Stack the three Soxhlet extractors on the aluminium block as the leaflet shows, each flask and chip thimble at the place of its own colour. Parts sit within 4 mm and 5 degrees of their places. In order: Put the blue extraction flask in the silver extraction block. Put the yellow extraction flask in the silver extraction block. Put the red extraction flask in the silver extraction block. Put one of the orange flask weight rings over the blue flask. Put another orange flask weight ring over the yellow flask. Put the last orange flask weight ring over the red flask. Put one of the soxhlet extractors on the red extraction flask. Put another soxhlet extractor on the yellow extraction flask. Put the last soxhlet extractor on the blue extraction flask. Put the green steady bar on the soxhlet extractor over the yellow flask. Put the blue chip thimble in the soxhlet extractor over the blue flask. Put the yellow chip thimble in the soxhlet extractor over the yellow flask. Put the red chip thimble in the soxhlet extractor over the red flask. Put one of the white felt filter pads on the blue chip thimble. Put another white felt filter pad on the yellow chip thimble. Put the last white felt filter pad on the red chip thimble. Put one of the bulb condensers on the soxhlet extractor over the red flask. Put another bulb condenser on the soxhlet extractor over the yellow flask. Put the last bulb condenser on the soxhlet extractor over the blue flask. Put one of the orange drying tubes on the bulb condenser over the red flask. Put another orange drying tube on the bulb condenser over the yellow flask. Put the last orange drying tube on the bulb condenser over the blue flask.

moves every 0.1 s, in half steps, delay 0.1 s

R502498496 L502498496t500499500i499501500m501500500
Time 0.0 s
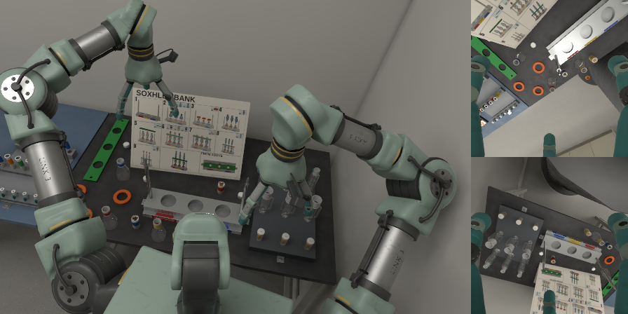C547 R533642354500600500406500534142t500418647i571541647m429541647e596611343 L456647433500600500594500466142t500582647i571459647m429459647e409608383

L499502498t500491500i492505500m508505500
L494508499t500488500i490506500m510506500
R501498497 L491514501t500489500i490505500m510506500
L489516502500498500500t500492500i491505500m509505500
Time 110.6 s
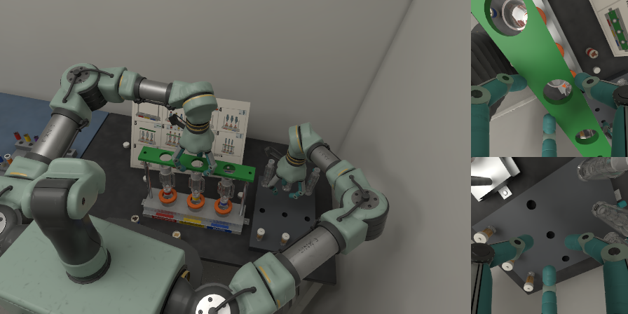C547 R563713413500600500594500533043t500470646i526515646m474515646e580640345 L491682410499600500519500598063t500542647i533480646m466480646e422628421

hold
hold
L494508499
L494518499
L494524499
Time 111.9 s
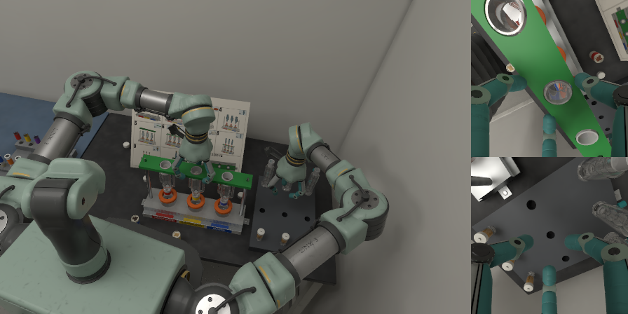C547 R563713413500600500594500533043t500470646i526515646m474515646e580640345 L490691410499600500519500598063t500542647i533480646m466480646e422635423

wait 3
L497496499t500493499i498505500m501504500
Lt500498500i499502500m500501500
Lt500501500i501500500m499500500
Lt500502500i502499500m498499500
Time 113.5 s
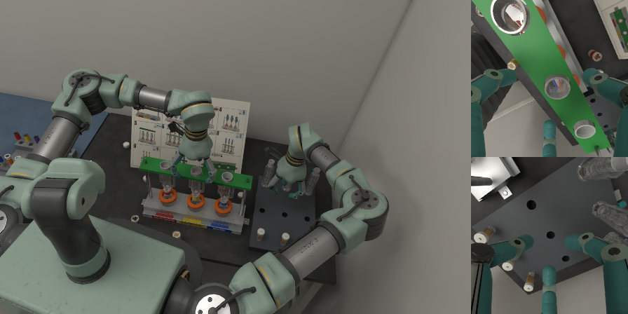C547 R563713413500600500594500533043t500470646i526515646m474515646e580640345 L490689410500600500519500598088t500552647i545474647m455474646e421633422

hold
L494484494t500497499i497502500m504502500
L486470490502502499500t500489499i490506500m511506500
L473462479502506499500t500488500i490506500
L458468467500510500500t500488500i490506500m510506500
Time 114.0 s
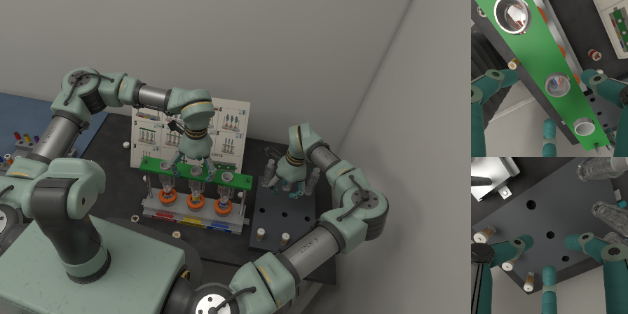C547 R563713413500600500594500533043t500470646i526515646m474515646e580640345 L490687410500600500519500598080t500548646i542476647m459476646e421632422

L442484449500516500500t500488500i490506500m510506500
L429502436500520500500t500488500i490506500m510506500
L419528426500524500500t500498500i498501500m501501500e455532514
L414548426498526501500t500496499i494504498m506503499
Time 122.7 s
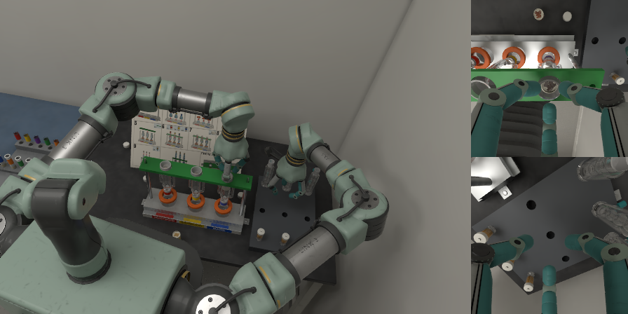C547 R563713413500600500594500533043t500470646i526515646m474515646e580640345 L515686409501600500594500533027t500522646i518490646m481489646e444627412

L469472477500510500500
L453480463500520500500
L432496448500530500500t500501500
L418512436500536500500
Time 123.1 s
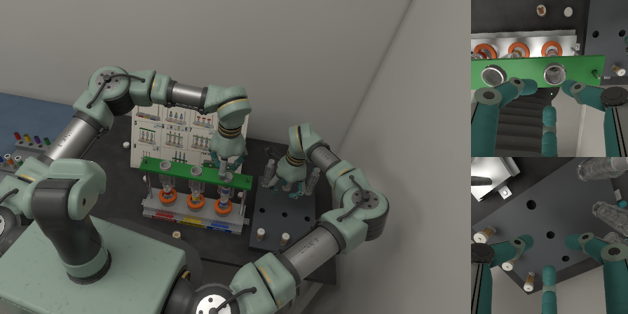C547 R563713413500600500594500533043t500470646i526515646m474515646e580640345 L511681406501600500596499528035t500525646i522487646m478487646e440623413

L413532432500542500500
L416546432500544500500
L424564439500544500500
L430576444498544501500
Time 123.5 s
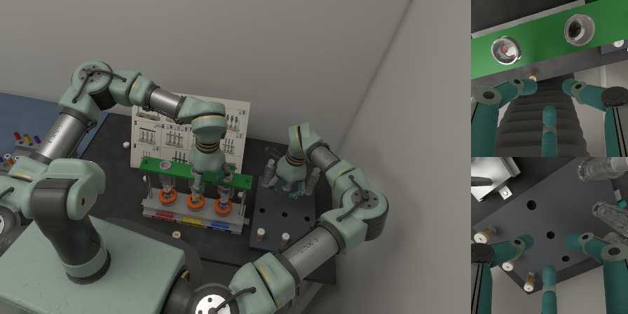C547 R563713413500600500594500533043t500470646i526515646m474515646e580640345 L499684396501600500600499508036t500526646i522487646m478487646e430624417

L437588452498544501500
L441594459498544501500
L449600468500544500500e488570519
L455604476500544500500
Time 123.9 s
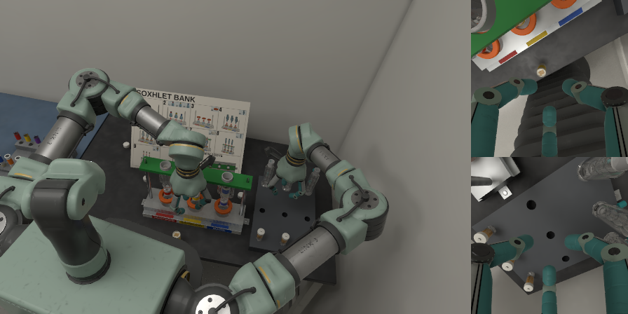C547 R563713413500600500594500533043t500470646i526515646m474515646e580640345 L487698387501600500598499481036t500526646i522487646m478487646e425633421

L462602488500542500500
L470596497500538500500
L479578504500524500500
L487560506500512500500
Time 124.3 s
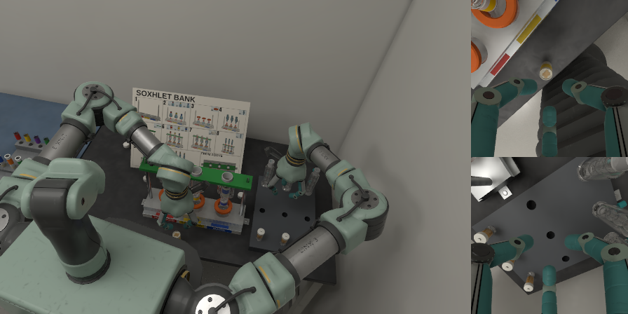C547 R563713413500600500594500533043t500470646i526515646m474515646e580640345 L479719383500600500589500454036t500526646i522487646m478487646e424644424

L493534504
hold
hold
hold
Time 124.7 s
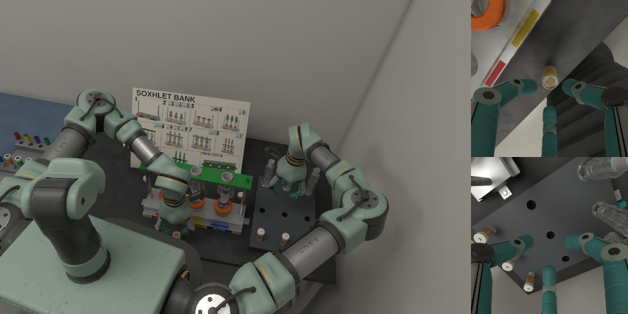C547 R563713413500600500594500533043t500470646i526515646m474515646e580640345 L478727384500600499586500449036t500526646i522487646m478487646e423649424

L496508498
L495518496
L495534496
L498542497
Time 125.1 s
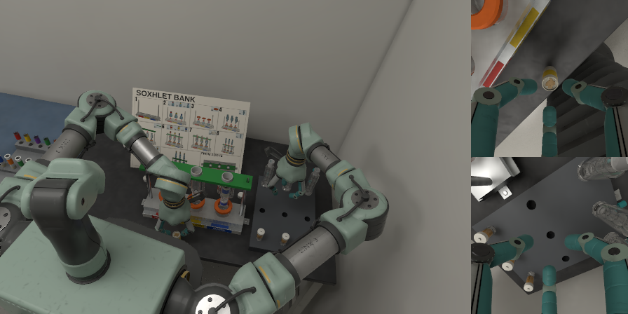C547 R563713413500600500594500533043t500470646i526515646m474515646e580640345 L477729384500600499586500449036t500526646i522487646m478487646e423650424

L498544497
L499538498502500499500
L497522499
hold
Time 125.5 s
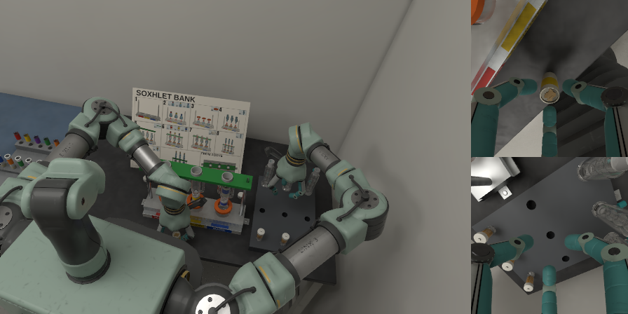C547 R563713413500600500594500533043t500470646i526515646m474515646e580640345 L477737384500600500586500449036t500526646i522487646m478487646e424656424

L496500498
Lt500498500i497501500m503502500
Lt500490500i491505500m510506500
Li491505500
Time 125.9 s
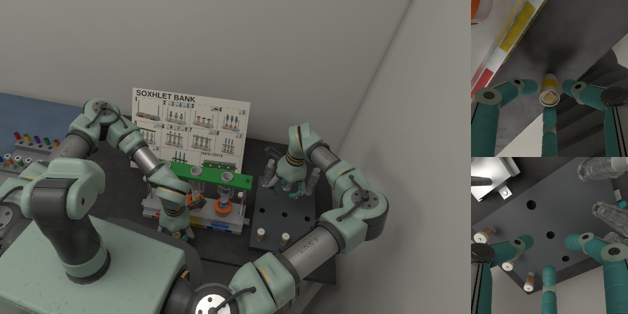C547 R563713413500600500594500533043t500470646i526515646m474515646e580640345 L477738384500600500586500449033t500525646i521488646m479488646e424657424

Lt500490501i494503501m505502500
Lt500501500i499501499
Lt500498498i495503497m506503497
Lt500495496i491506494m510507494
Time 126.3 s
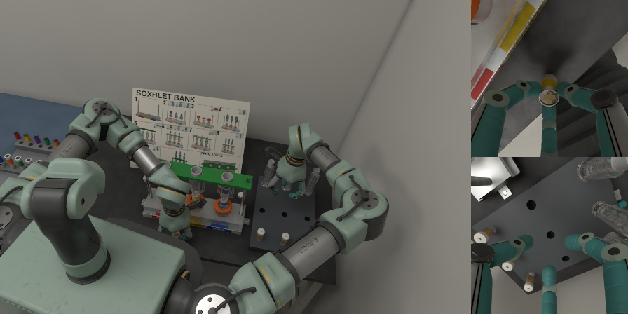C547 R563713413500600500594500533043t500470646i526515646m474515646e580640345 L477737384500600500586500449022t500519647i516490647m484490647e424657424

Lt500492496i489506494m511507494
hold
hold
L499478498
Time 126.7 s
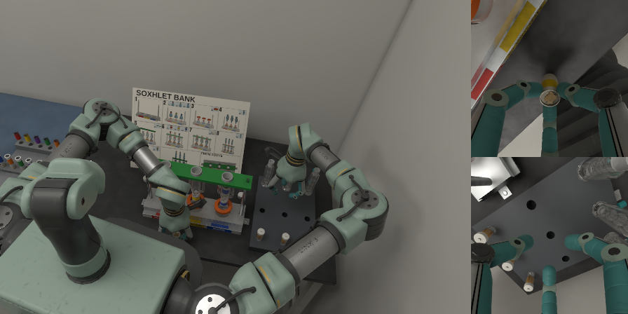C547 R563713413500600500594500533043t500470646i526515646m474515646e580640345 L477738384500600500586500449019t500518646i515491646m485492646e424657424

L498456497500498500500i491505496
L496424490500486500500
L496400486500472500500
L499380487500462500500
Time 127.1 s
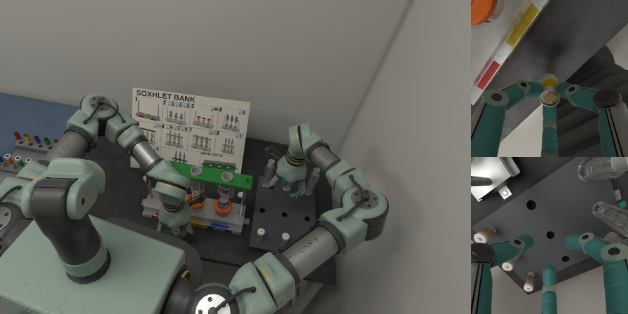C547 R563713413500600500594500533043t500470646i526515646m474515646e580640345 L477729383500600500588500453019t500518646i515491646m485492646e424653424

L503368493500456500500
L509366506500454500500
L514366522500454500500
L520372540498454501500
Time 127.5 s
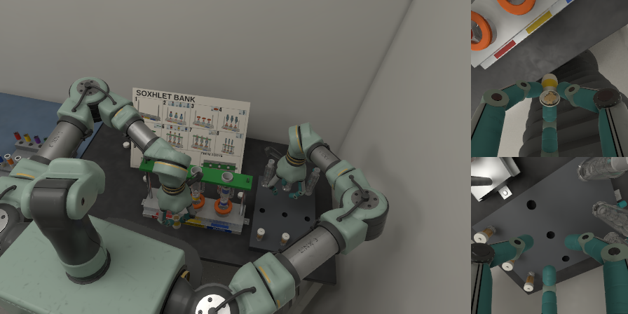C547 R563713413500600500594500533043t500470646i526515646m474515646e580640345 L478707383500600501597500478019t500518646i515491646m485492646e423640423

L524378554498454501500
L528386565500454500500
L532392574500454500500
L534404582500456500500
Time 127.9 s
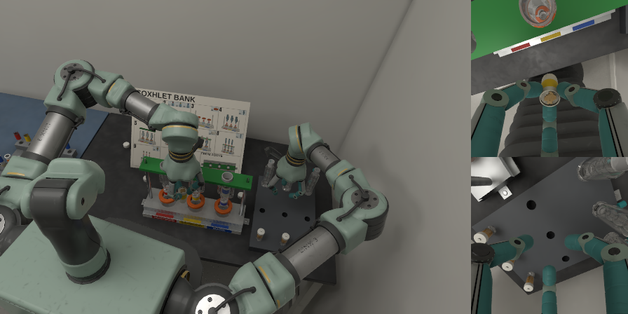C547 R563713413500600500594500533043t500470646i526515646m474515646e580640345 L482688391500600500600500502019t500518646i515491646m485492646e419626421

L535420587500458500500
L531448580502466499500
L524476570502476499500
L514502550502486499500
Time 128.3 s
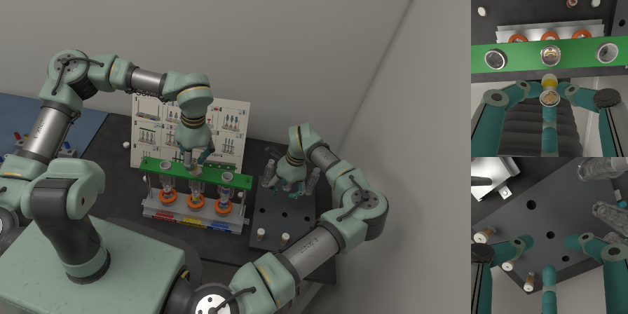C547 R563713413500600500594500533043t500470646i526515646m474515646e580640345 L489673407500600500596500529019t500518646i515491646m485492646e419618418

L508516532
L502516515i491506495m509506495
hold
L497502499
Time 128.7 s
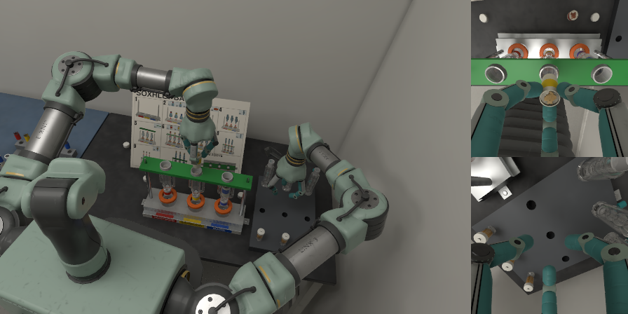C547 R563713413500600500594500533043t500470646i526515646m474515646e580640345 L491676413500600500594500534019t500518646i516491646m485492646e421619418

hold
hold
L495508496
L493518497
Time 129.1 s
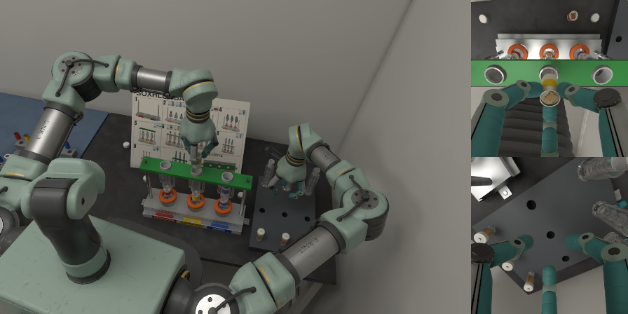C547 R563713413500600500594500533043t500470646i526515646m474515646e580640345 L491676413500600500594500533019t500518646i515491646m485492646e421619418

L493526497
L496528498
L496532498
L496538498
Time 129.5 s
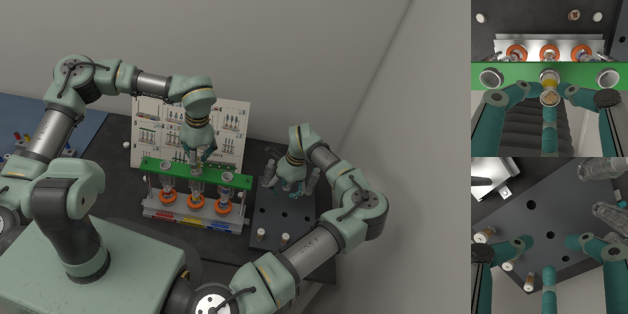C547 R563713413500600500594500533043t500470646i526515646m474515646e580640345 L491681413500600500594500533019t500518646i515491646m485492646e421622419

L497542499
L497538499
L496526498
hold
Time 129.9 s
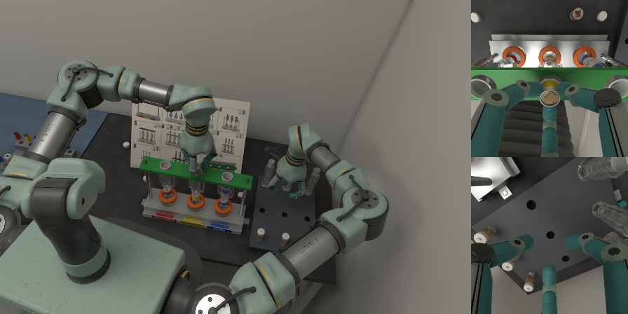C547 R563713413500600500594500533043t500470646i526515646m474515646e580640345 L491688413500600500594500533019t500518646i515491646m485492646e421626421

hold
hold
hold
L499498498t500496498i495503498m504503498
L499496498t500499500i499500500m501500500
